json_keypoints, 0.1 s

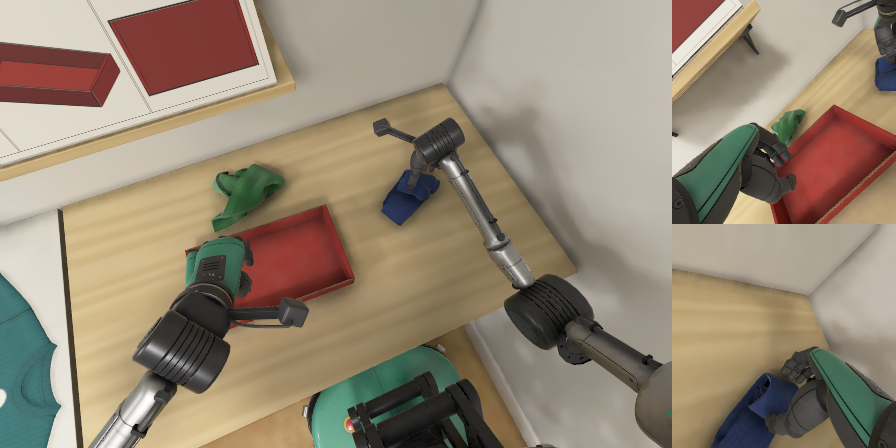R 583 -215 48, -14 11 -98, 66 -73 -17, 60, tips 15 9 125, 21 84 125, 4 84 125, -13 84 122, -28 87 110. L 467 192 178, 7 -2 -100, -97 21 -8, 18, tips 15 -30 124, 21 -63 125, 4 -63 125, -13 -64 122, -28 -66 109. Base. Camera 300 103 676, 35 -14 -93, -38 -93 0
{"right": {"points": [599.2, -227.9, 166.2, 556.4, -185.6, 54.9, 609.3, -243.9, 41.1], "thumb": [14.9, 9.2, 124.5], "index": [21.0, 84.3, 125.4], "middle": [3.8, 84.0, 125.3], "ring": [-12.5, 84.5, 121.6], "little": [-27.6, 86.7, 109.6]}, "left": {"points": [458.1, 193.7, 297.6, 448.3, 195.7, 176.5, 485.5, 187.7, 179.4], "thumb": [14.9, -30.2, 124.2], "index": [21.1, -63.5, 125.4], "middle": [3.9, -63.3, 125.2], "ring": [-12.8, -63.9, 121.6], "little": [-27.7, -65.9, 109.1]}, "base": [0.0, 0.0, 0.000]}

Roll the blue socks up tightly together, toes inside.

{"right": {"points": [598.4, -228.7, 152.7, 555.5, -185.7, 41.8, 608.6, -244.2, 27.6], "thumb": [15.0, 9.0, 124.5], "index": [20.9, 84.5, 125.4], "middle": [3.8, 83.8, 125.3], "ring": [-12.5, 85.4, 121.7], "little": [-27.5, 86.7, 109.6]}, "left": {"points": [458.0, 193.6, 297.9, 448.3, 195.6, 176.8, 485.5, 187.6, 179.7], "thumb": [15.5, -30.1, 124.2], "middle": [4.5, -63.9, 124.8], "ring": [-12.8, -63.3, 121.3], "little": [-27.6, -66.3, 109.5]}, "base": [0.0, -0.1, 0.000]}
